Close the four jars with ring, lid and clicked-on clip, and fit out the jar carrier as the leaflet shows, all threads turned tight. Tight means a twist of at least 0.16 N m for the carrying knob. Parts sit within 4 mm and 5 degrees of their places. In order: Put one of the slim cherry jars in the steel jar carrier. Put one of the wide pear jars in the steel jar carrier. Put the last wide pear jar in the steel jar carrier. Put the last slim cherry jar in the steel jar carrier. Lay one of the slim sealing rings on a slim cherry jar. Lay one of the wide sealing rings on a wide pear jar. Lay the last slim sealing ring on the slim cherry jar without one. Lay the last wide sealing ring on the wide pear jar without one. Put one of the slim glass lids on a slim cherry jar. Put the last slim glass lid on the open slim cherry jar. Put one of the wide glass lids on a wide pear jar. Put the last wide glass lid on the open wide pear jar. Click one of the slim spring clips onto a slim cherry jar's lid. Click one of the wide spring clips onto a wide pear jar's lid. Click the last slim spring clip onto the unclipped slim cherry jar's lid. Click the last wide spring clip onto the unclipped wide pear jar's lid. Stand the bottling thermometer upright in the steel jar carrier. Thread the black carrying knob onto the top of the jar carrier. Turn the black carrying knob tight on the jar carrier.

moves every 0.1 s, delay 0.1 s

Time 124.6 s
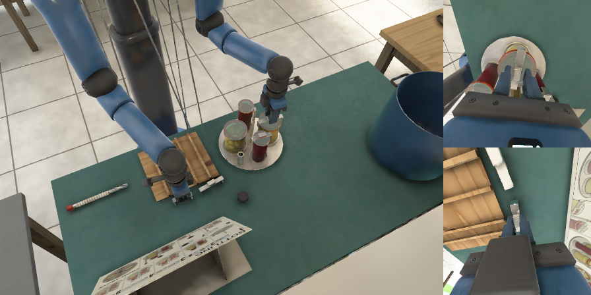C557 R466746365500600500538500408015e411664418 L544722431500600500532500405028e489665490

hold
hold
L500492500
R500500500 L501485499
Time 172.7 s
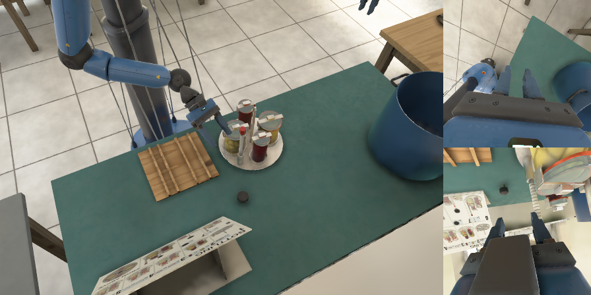C557 R500713399557560444573496569058e390660444 L637680529500600500566500425028e557626529

R498516474514504510500
R503518475514504510500
R508519476514504511500
R512519478514505511500
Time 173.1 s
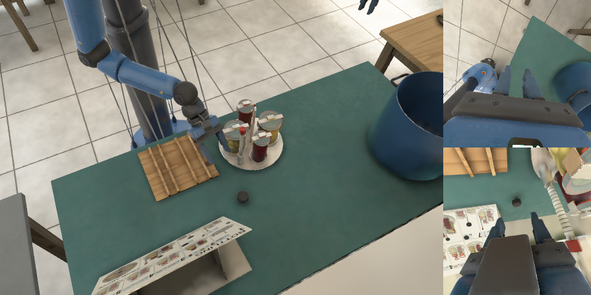C557 R499720387542579455578493562058e403663448 L637680530500600500566500425028e557626529

R514518479513505511500
R516518480513505511500
R517518480514505511500
R518518481514505510500
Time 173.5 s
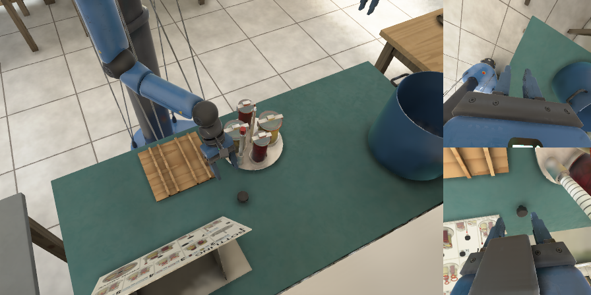C557 R505729378525592471583495555058e424665438 L637680529500600500566500425028e557626529

R518518482514505510500
R518518483513504510500
R517516484512504509500
R513513488509503507500
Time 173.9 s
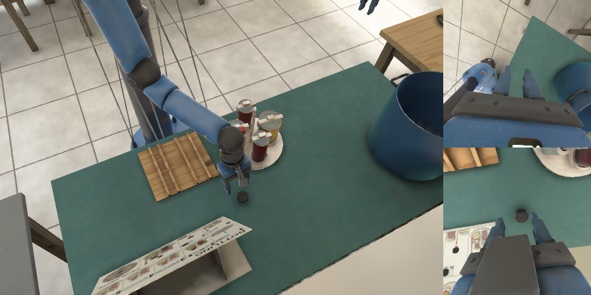C557 R514737369509599490588497548058e446660421 L637680529500600500566500425028e557626529

R508508492506502505500
R503504497504501503500
hold
hold
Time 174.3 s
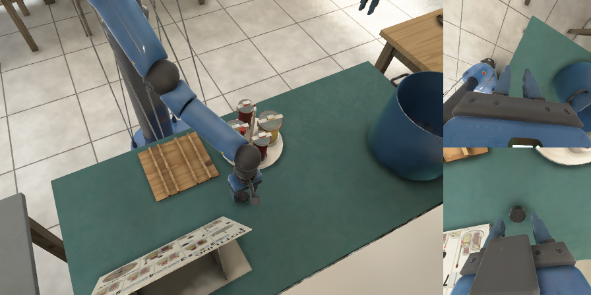C557 R518742365500600500589500545058e459652410 L637680529500600500566500425028e557626529

hold
R501505500499500500500
R501512500
R501518500
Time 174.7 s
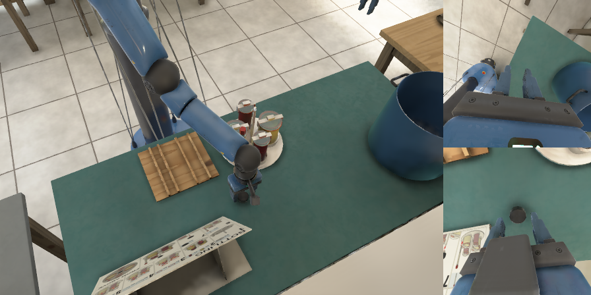C557 R518743366500600500589500545058e460651410 L637680530500600500566500425028e557626529

R500521500500501500500
R500517500
R500511500
hold
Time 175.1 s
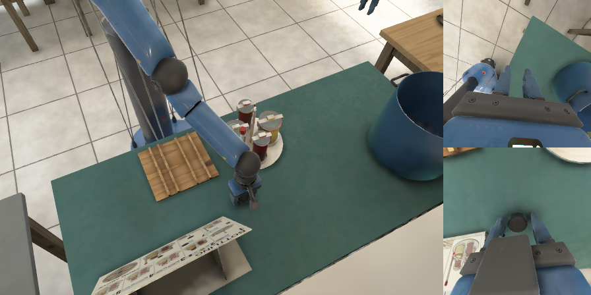C557 R518751366500600500590500544058e466646405 L637680529500600500566500425028e557626529

R500500500
hold
R499500500500500499460
R499500500500500500460
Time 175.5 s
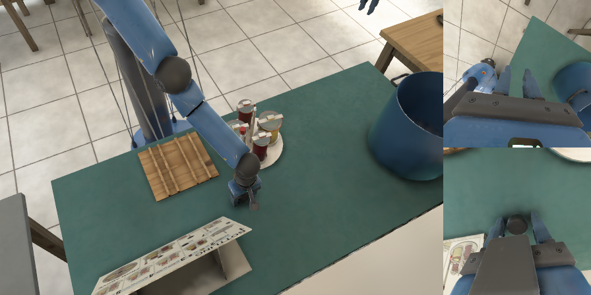C557 R518752366500600500590500544058e468644403 L637680529500600500566500425028e557626529

R499500500500500500460
hold
R500500501500500500460
R500499500500500500460
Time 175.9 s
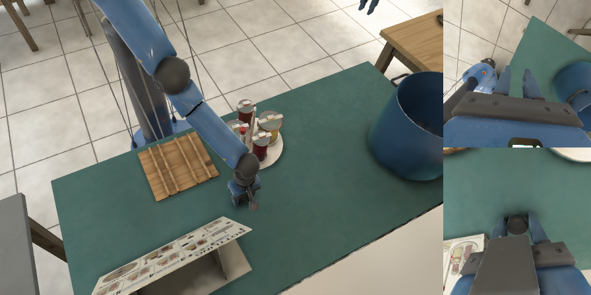C557 R518752365500600500590500544041e467644404 L637680529500600500566500425028e557626529

hold
hold
R500500500
hold
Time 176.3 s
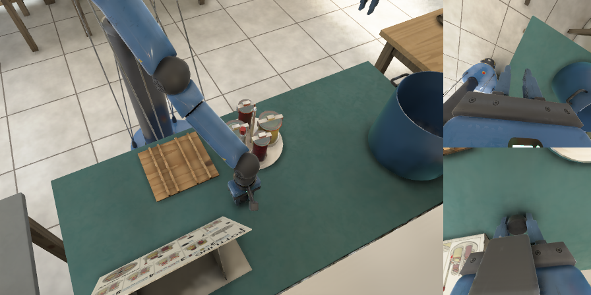C557 R518752365500600500590500544038e467644404 L637680529500600500566500425028e557626529

hold
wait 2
R500493500
R501484501500499500500
R504473505500496500500
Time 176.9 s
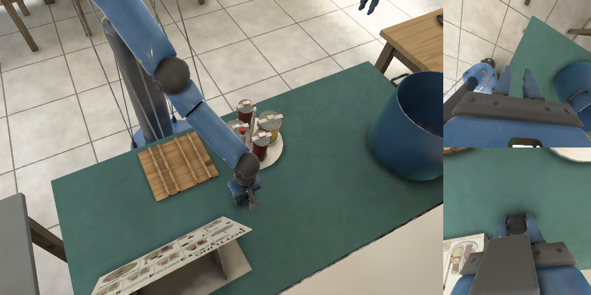C557 R518751365500600500590500544038e466646405 L637680529500600500566500425028e557626529

R508464509500494500500
R513459514500492500500
R517458519500491500500
R519459523500491501500
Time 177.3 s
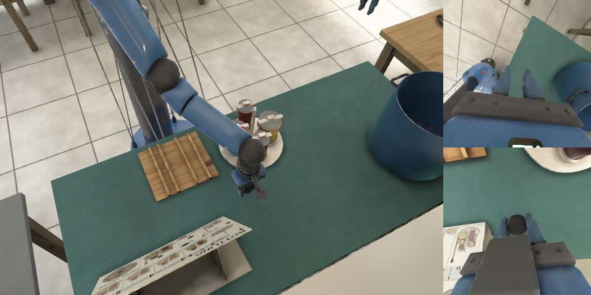C557 R522736369501600499586500551038e459653413 L637680529500600500566500425028e557626529

R519460526501491501500
R518462530501491500500
R517464532500492500500
R514464534500492500500
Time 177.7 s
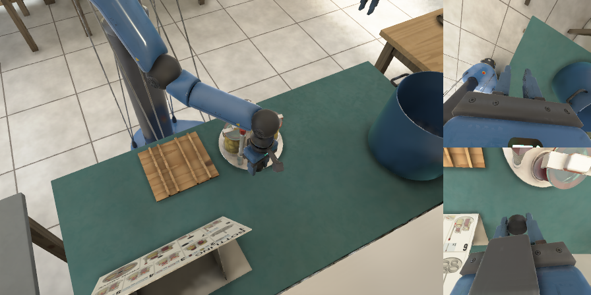C557 R529719380500600499578500562038e459655419 L637680529500600500566500425028e557626529

R511464535501491500500
R507467538501491500500
R504470540501492501500
R498477543500492501500
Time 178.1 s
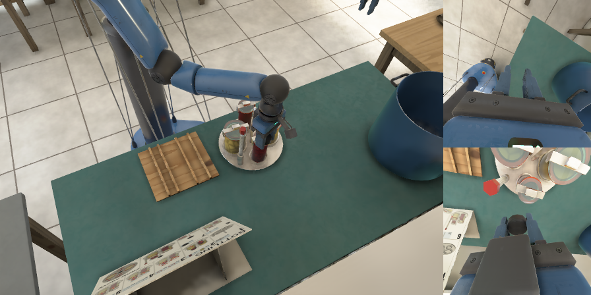C557 R534703396501600499570500572038e460656424 L637680529500600500566500425028e557626529

R494485546500492500500
R489495546501492500500
R486500543501492500500
R488503532501494500500
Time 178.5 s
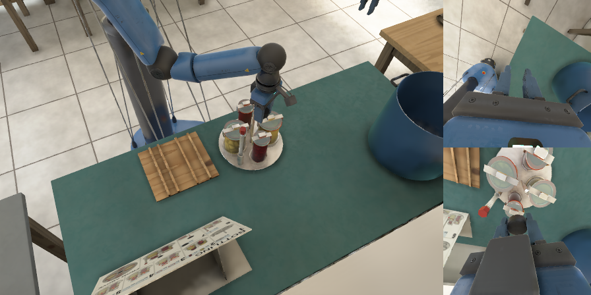C557 R532697415500600499560500580038e456658432 L637680529500600500566500425028e557626529

R492504520500497500500
R497502509
R500501502
hold
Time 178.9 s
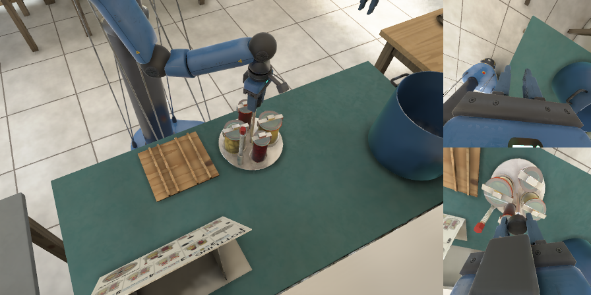C557 R528698425501600499556500583038e451660435 L637680530500600500566500425028e557626529

hold
R500501501501499500500
R500504502
R500505501
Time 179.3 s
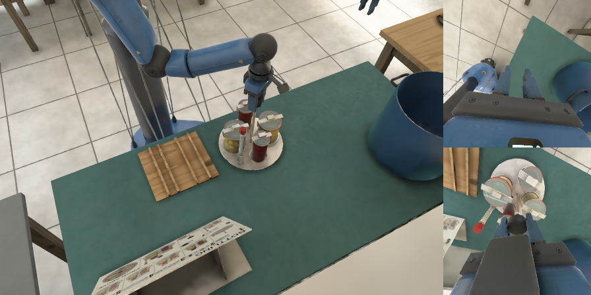C557 R528698426500600500555500583038e451660435 L637680529500600500566500425028e557626529

R500506500
R500506500
R500505500
hold
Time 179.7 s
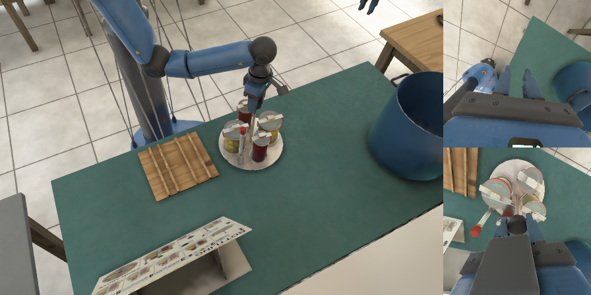C557 R528701426500600500555500583038e451660435 L637680530500600500566500425028e557626529

hold
hold
R500504500500523501500
R500504500500545501500
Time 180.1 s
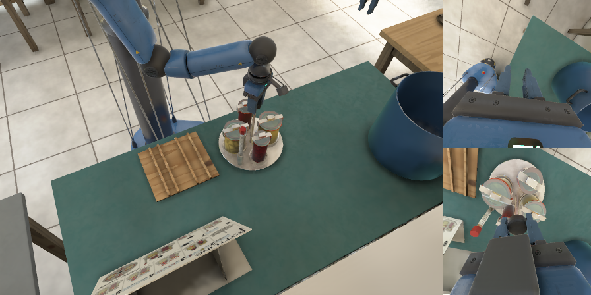C557 R528701426500600500559500581038e451660435 L637680530500600500566500425028e557626529

R501504500500552501500
R501504500500553501500
R501504500500553501500
R501504500500553501500
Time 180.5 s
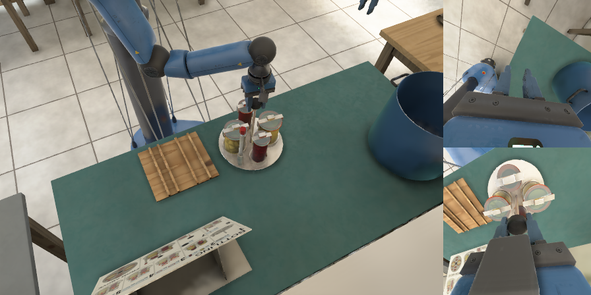C557 R528701426501600500599499515038e451660435 L636680529500600500566500425028e557626529

R501504500500553502500
R501504500500553502500
R501504500500553502500
R501504500501553501500
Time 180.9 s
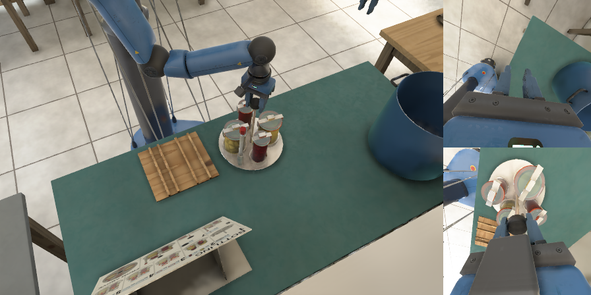C557 R528701426501600500580499440038e450660435 L636680530500600500566500425028e557626529

R501504500501553501500
R501504500501553501500
R502504500501553501500
R502504500501553501500
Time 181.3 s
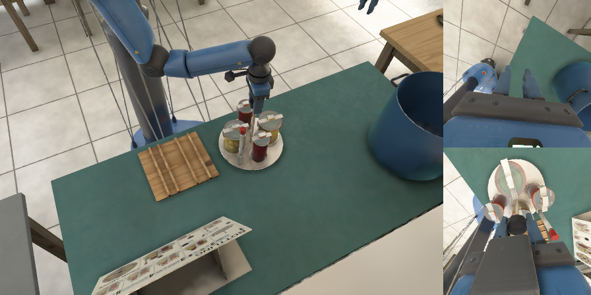C557 R527701426501600499512499401038e450661436 L636680530500600500566500425028e557626529

R502504499501553501500
R502504499501553500500
R502504499501553500500
R502504499501553500500
